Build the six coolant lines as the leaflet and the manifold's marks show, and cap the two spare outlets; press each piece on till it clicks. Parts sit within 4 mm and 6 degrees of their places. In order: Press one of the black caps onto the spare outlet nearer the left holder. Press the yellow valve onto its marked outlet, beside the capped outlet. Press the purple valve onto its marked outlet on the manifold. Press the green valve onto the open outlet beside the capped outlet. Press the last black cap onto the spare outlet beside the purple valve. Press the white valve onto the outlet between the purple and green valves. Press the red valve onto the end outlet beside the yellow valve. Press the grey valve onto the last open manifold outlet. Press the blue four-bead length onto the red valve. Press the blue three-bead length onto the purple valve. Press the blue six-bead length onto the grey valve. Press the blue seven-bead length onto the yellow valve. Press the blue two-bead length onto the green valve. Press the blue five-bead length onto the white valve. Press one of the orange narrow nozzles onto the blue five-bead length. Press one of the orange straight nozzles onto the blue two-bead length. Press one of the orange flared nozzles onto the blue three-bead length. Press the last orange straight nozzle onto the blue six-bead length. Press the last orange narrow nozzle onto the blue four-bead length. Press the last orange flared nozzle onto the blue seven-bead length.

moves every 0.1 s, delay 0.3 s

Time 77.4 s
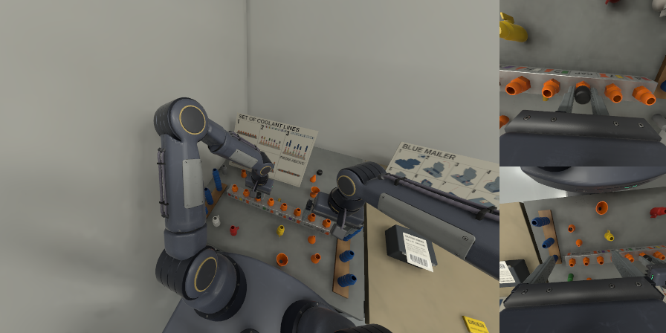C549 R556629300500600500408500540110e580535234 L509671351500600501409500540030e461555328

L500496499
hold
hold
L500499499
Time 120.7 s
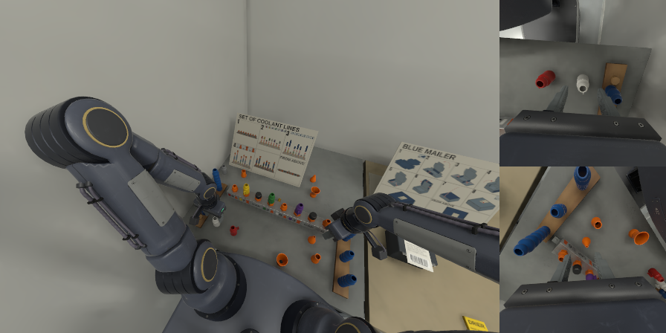C549 R571650297497600507409500459044e593541237 L462669325500600500409500542056e437541299

R500500498
hold
L500501499
L499512499
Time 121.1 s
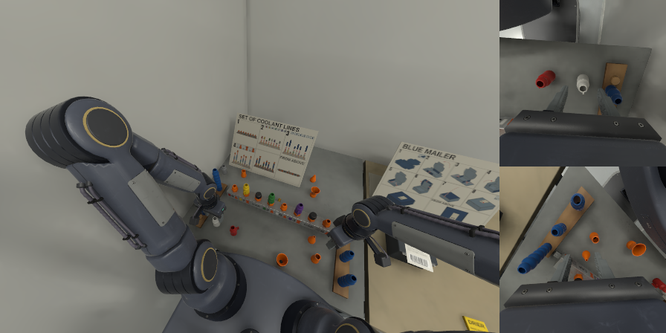C549 R572651293500600500407500462044e592541238 L462669325500600500409500542056e437541299

L499523500
L499529500
L500529500500500500460e515518538
R500500499 L500521498500500500460e513514527
L500511498500500500460e509507515
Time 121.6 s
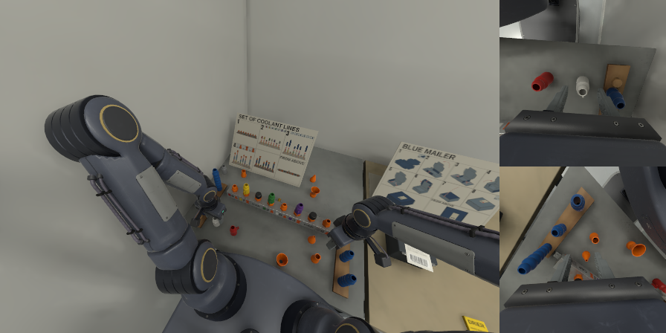C549 R572651293500600500407500462044e592541238 L462676325500600500409500542056e440545311

Le505502506
L500501499500500500460
hold
hold
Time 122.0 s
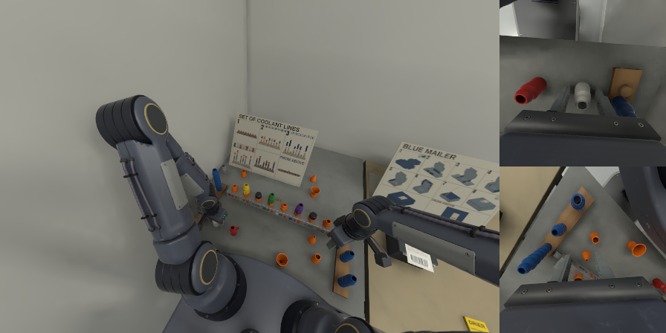C549 R572651293500600500407500462044e592541237 L462684325500600500410500543033e445549318

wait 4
L500488500
L501474501500502500500
L505461500500507500500
L509455500500512500500
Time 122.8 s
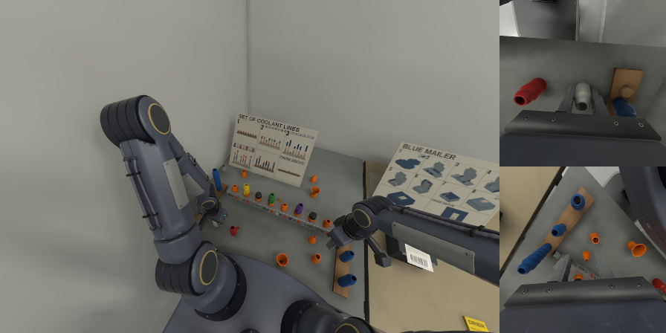C549 R572651293500600500407500462044e592541237 L462683325500600500410500543030e443548316

L515455501500518499500
L519462502500522499500
L523470503500527500500
L524477503500530500500
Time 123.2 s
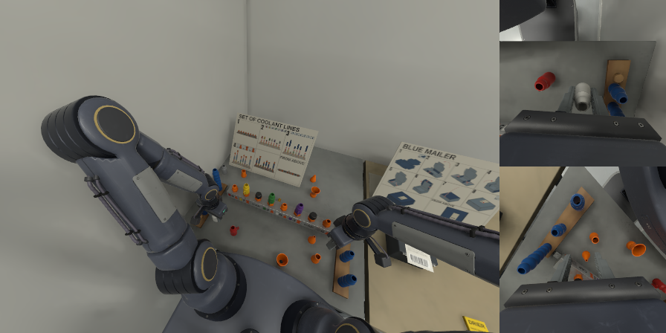C549 R572651293500600500407500462044e592541238 L465667326500600500415500553030e436540296

L525483504500531500500
L525487504500531500500
L526490504500532500500
L526492504500532499500
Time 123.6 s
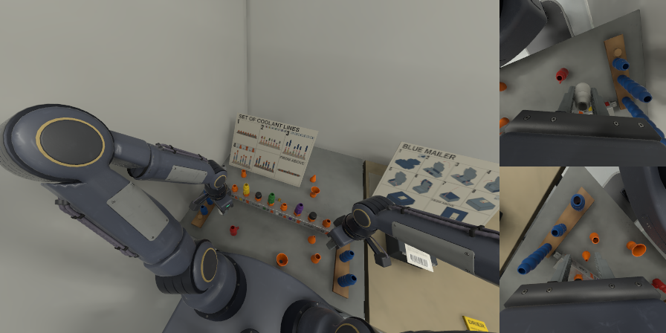C549 R572651293500600500407500462044e592541238 L474655327500600500443500582030e437538290

L526493504500532499500
L526492504500532500500
L526492504500532500500
L525492504500532499500
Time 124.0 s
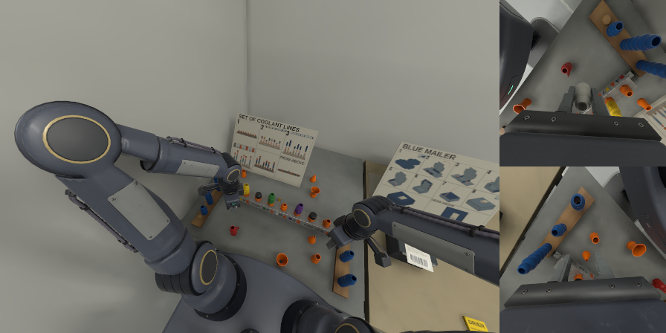C549 R572651293500600500407500462044e592541238 L485651329500600500487500599030e439539296

L525492503500531499500
L525492503500531500500
L525493504500531500500
L526493504500532499500
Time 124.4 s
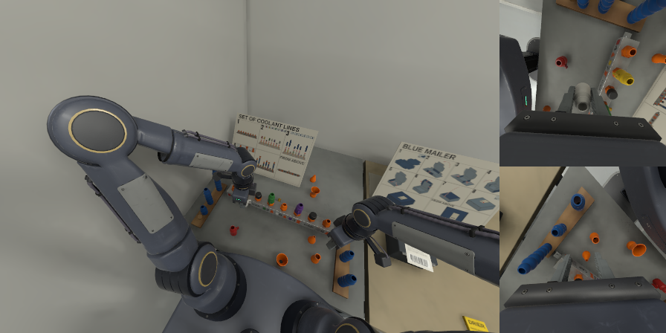C549 R572651293500600500407500462044e592541238 L496647331500600499534500594030e442541304

L526492504500532499500
L525492503501531500500
L526492503501532500500
L526492504500532499500
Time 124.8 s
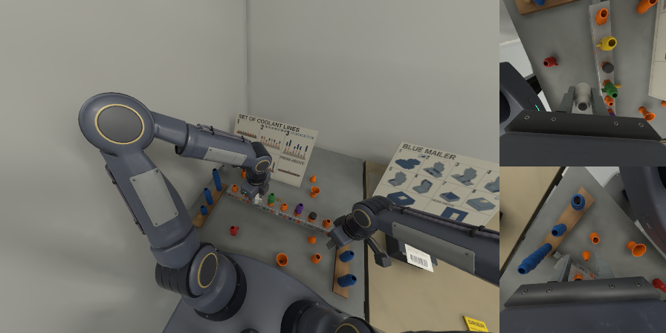C549 R572651293500600500407500462044e592541237 L507644333500600499573500568030e446544312

L526492504500532499500e512513522
L525493504500532500500
L526496504500533500500
L525500503500531499500
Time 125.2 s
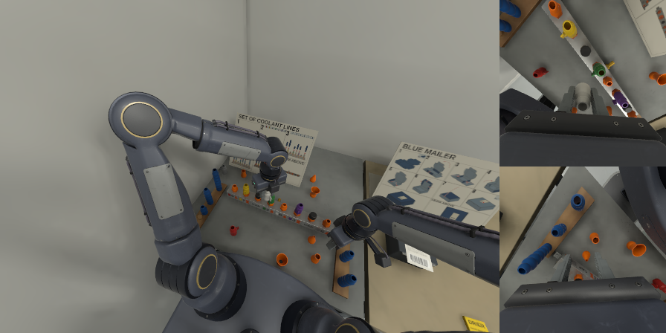C549 R572651293500600500407500462044e592541237 L518641335500600499596500528030e451549320

L525505503501531499500
L523512503501530499500
L519521502500524500500
L514527502500517500500
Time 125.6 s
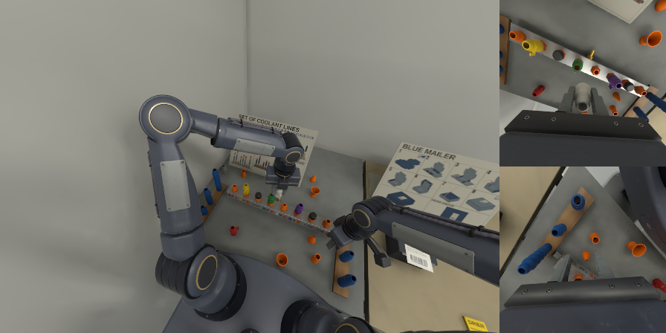C549 R572652293500600500407500462044e592541238 L529641337500600499598500481030e458555328

L507525501500509499500
L502519500500504499500
L499510499
hold
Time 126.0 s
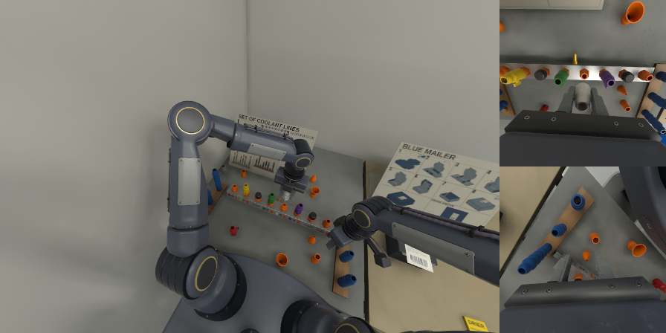C549 R572652293500600500407500462044e592541237 L537650338499600499587500450030e465563335

hold
hold
hold
L500518499501500500500
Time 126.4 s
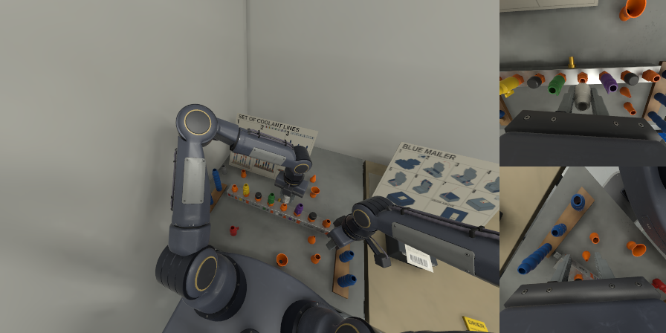C549 R572652293500600500407500462044e592541237 L537654338500600499586500449030e466564336

L500534499
L499533499
L499519499
L499512499
L499510499
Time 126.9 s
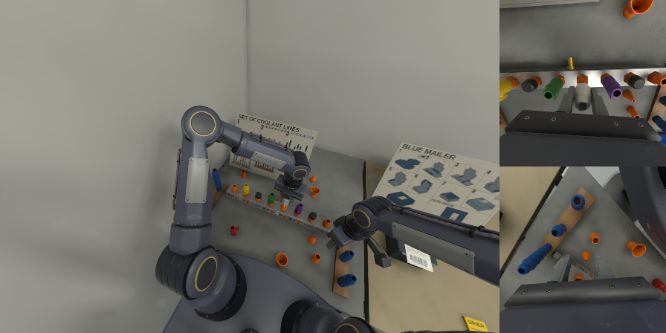C549 R572652293500600500407500462044e592541237 L537663338500600500586500449030e469568339

L499510498
L499513498
L499513498
hold
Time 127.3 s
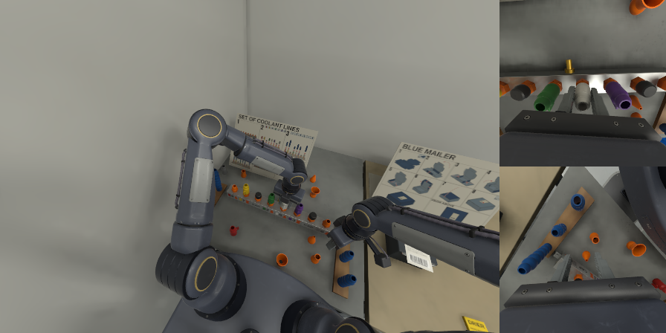C549 R572652293500600500407500462044e592541238 L538667338500600501586500449030e470569340

hold
hold
L499510498
L499512498e502509505
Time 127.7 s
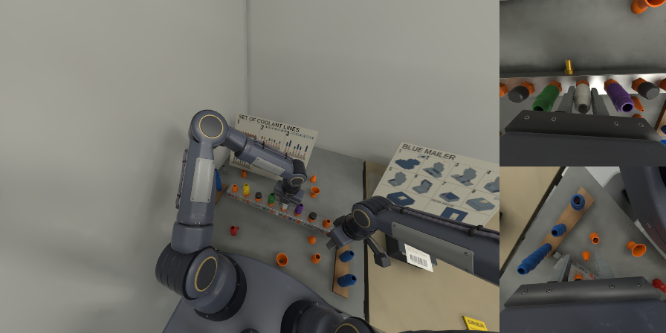C549 R572652293500600500407500462044e593541238 L538669339500600501586500449030e471570340

hold
L499512498
hold
hold
hold
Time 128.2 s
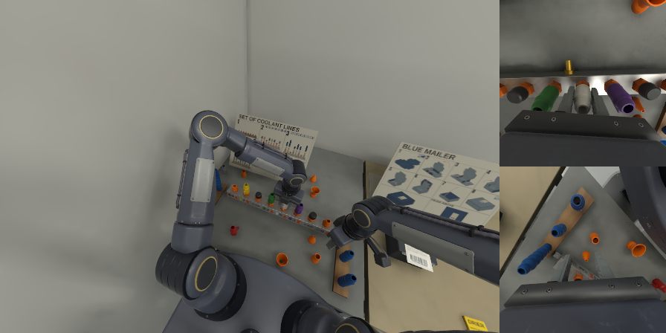C549 R572651293500600500407500462044e592541238 L538670339500600500586500449030e471571341

L499506499
L500503499
L500501499500500500500
L500499499
L500497499
hold
L500496499
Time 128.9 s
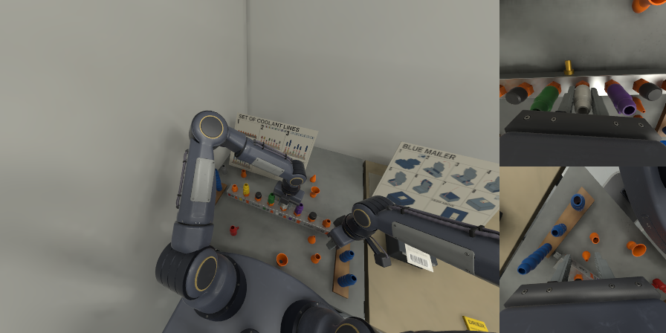C549 R572651293500600500407500462044e592541237 L538670338500600500586500449030e471571341

hold
hold
L500499499
L500501499500500500515
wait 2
L499501499
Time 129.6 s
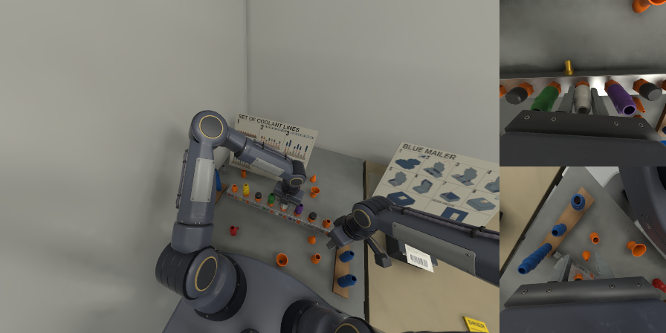C549 R572651293500600500407500462044e592541237 L538670338500600500586500449030e471571341

hold
hold
hold
hold
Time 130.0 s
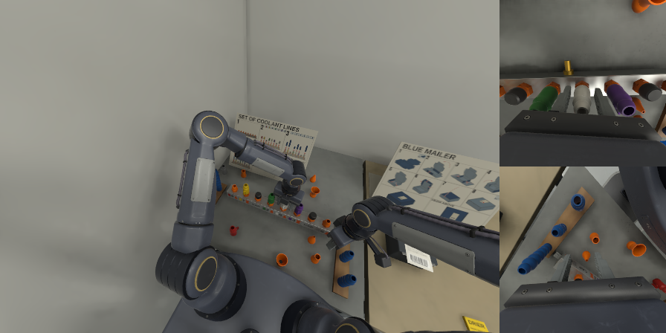C549 R572651293500600500407500462044e592541237 L538670338500600500586500449045e471571341

hold
L499500500
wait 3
L499488499
L498474499500499500500
L496460498501495500500
L493453497501491499511
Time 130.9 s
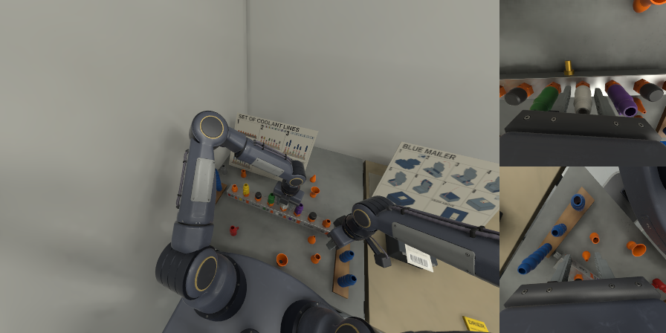C549 R572651293500600500407500462044e592541237 L537669338500600500586500449045e470570340

L489454495502485499500
L485462494502479499500
L481474492503474500500
L478487492503471500500
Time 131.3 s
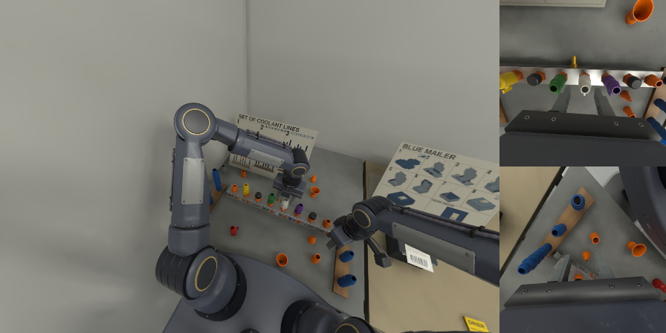C549 R572651293500600500407500462044e592541237 L535651337501600502592500461045e463559333

L477497491504470500500
L477503491504469500500e491488484
L477507491504469501500
L477510491504469501500
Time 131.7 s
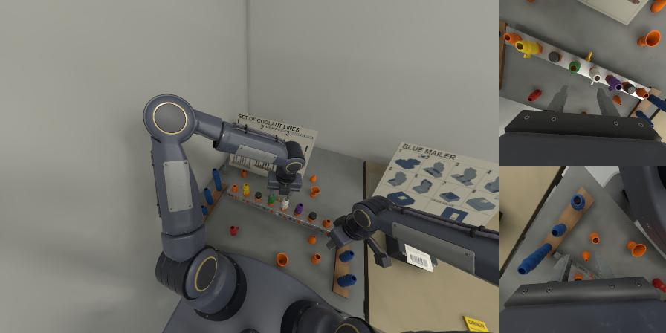C549 R572651293500600500407500462044e592541237 L526644334500600507600500501056e457550323

L477511491504470501500
L476511490503470502500
L476511490503469503500
L476511490503469503500
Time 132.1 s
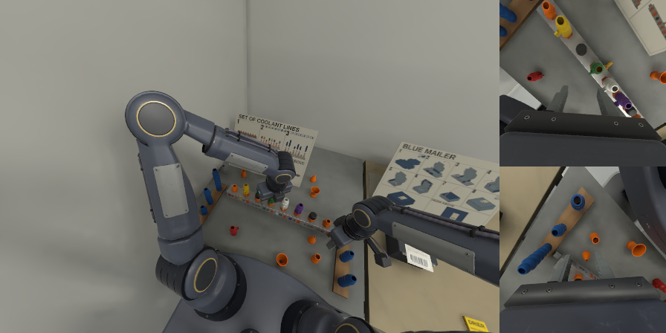C549 R572651293500600500407500462044e592541237 L516648331494599512589500545056e455546317

L476510490503469503500
L476510489502469503500
L476511489502469504500
L476511489501469504500
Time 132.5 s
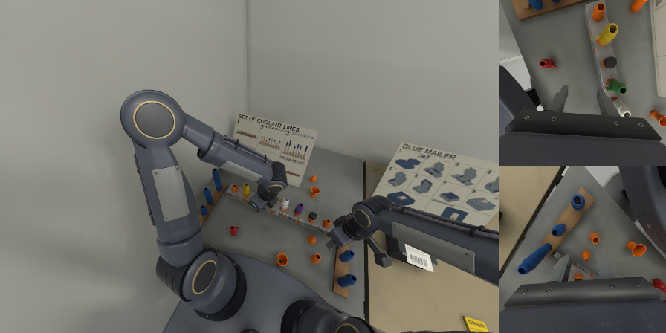C549 R572651293500600500407500462044e592541238 L506653327485598512560500580056e456544314

L476511488501470504500
L476511488501469504500
L476511487500469504500
L477510488500470504500
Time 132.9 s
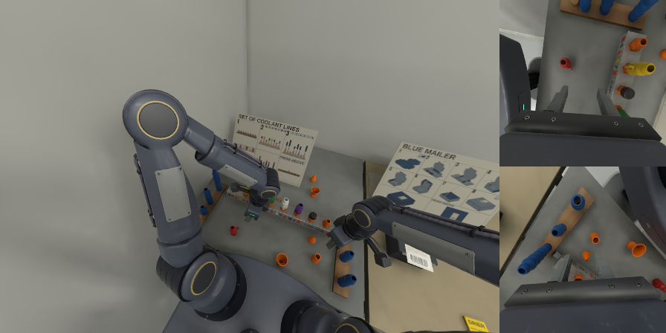C549 R572651293500600500407500462044e592541237 L496657322476597505519500598056e457544314

L477511488499470504500
L479512488499471504500
L481512489499474503500
L484510491499478503500e495505507
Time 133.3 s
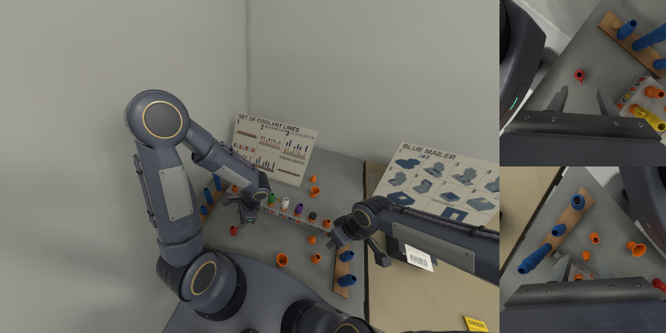C549 R572651293500600500407500462044e592541238 L487662317471595492473500596056e457544315

L489508493499485502500
L494507496499491501500
L497504498
L499501499500499500500
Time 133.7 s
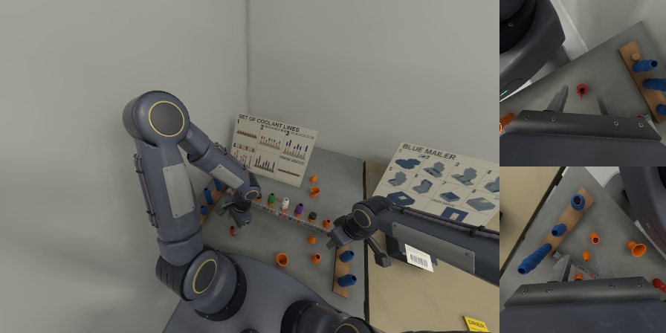C549 R572651293500600500407500462044e592541237 L480667314471594481444500583056e456546317

hold
hold
L499506499
L499514498
L500523498
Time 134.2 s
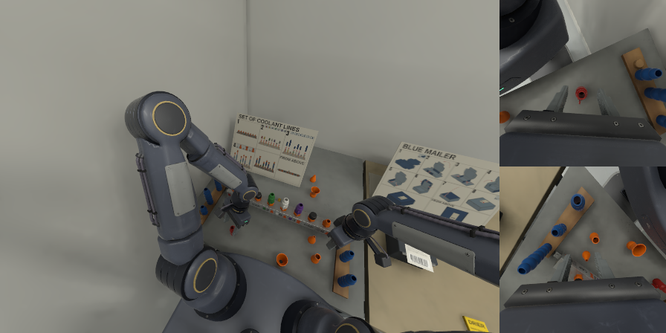C549 R572651293500600500407500462044e592541237 L479668313472594479441500581056e456547318

L500527499
L499525499
L499519499500500499460
L500511500500500499460
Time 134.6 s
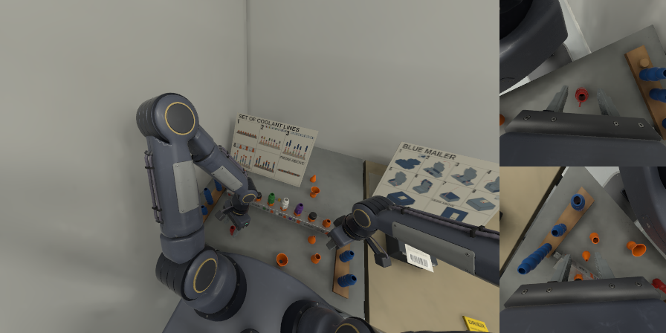C549 R572651293500600500407500462044e592541237 L479676313471594479441500581056e462552325

L500505500501500500460
L500502499501500500460
L500501499500500500468
hold
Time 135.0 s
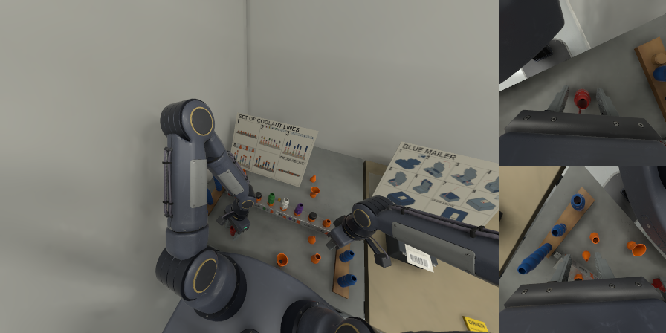C549 R572651293500600500407500462044e592541237 L479683313472594479441500581039e465556329

hold
hold
hold
hold
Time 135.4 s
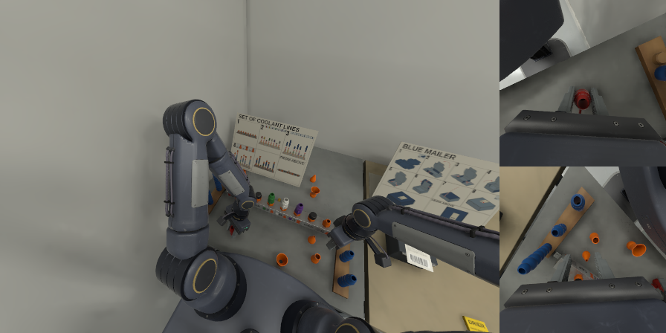C549 R572651293500600500407500462044e592541238 L479683313472594479441500581030e466556330

L500489500500501500500
L500476501500503500500
L499464504500507500500
L498457508500512500500
L498459513500519500500
L499465517500524500500
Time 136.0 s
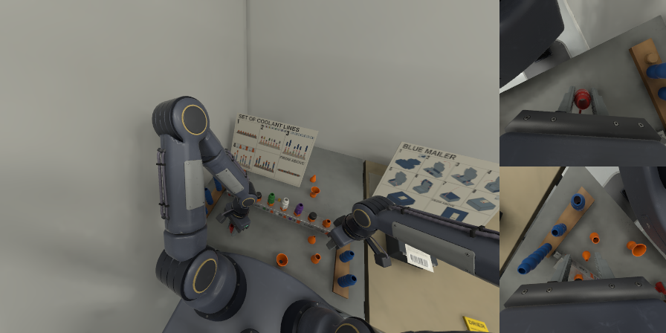C549 R572651293500600500407500462044e592541237 L479674314471594481445500583030e460550323

L499474520500526500500
L499479521500529501500
L499484522500530501500
L499487522500530500500
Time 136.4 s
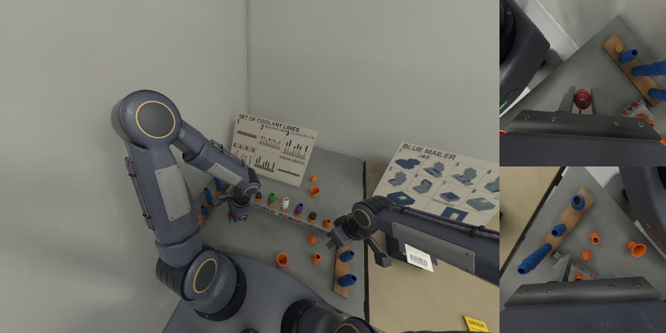C549 R572651293500600500407500462044e592541238 L479659321467594491474500597030e452543312

L499490522500530500500
L500491523501531500500
L501491522501530500500
L501491522500531500500
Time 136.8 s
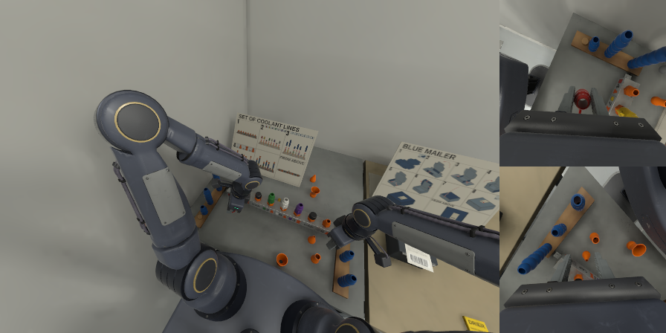C549 R572651293500600500407500462044e592541238 L479654331466594506519501598030e449542308

L501491522500531500500
L501491523500531500500
L501491522500530500500
L502491520501530499500
